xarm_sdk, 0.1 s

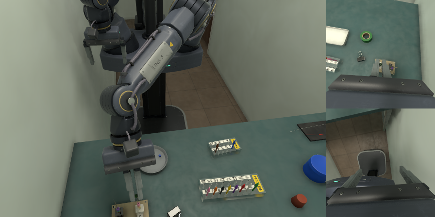R 261 -165 187, 0 0 -100, 0 -100 0, 110. L 742 -55 122, 57 9 -81, 17 -99 1, 7. Camera 936 -3 599, -70 5 -71, 7 100 0
right.set_servo_cartesian([260.5, -165.4, 186.9, 180.0, 0.1, 0.0])
right.set_gripper_position(850)
left.set_servo_cartesian([741.8, -55.3, 121.6, 179.2, -35.5, 10.2])
left.set_gripper_position(54)

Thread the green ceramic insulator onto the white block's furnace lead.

right.set_servo_cartesian([260.5, -165.4, 186.9, 179.9, 0.1, 0.0])
left.set_servo_cartesian([741.9, -54.4, 106.8, 179.3, -35.5, 10.1])
left.set_gripper_position(35)
